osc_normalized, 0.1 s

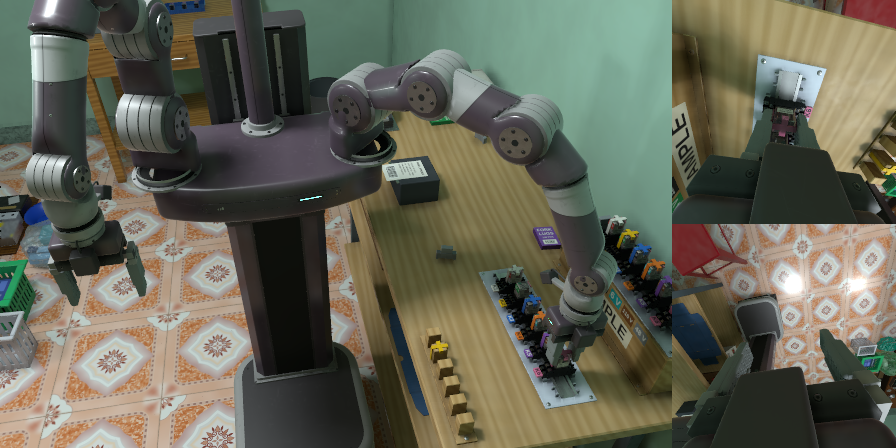R 304 -280 324, 0 0 -100, 0 -100 0, 94. L 388 511 68, 0 0 -100, 0 -100 0, 33. Base. Camera 985 2 985, -75 10 -65, 16 99 -3

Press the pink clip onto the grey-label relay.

[-0.001, -0.002, 0.000, 0.000, 0.000, 0.000, -1.00, -0.002, -0.004, -0.016, 0.000, 0.000, 0.000, 1.00, 0.000, 0.000, 0.000]
